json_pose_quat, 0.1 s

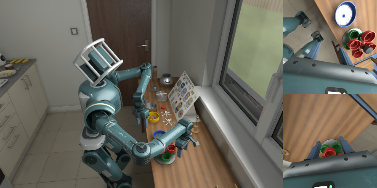R 501 -304 154, 0 0 -100, -72 -70 0, 60. L 290 -61 183, 9 -9 -99, 70 -70 12, 60. Base. Camera 208 -1075 1057, 7 85 -53, 100 -10 -3
{"right": {"position": [0.501, -0.304, 0.154], "rotation": [0.002, 0.921, -0.390, 0.001], "gripper": 0.060}, "left": {"position": [0.290, -0.061, 0.183], "rotation": [0.057, 0.922, 0.382, 0.024], "gripper": 0.060}, "base": [0.000, 0.000, 0.000]}

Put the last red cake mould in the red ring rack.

{"done": true}
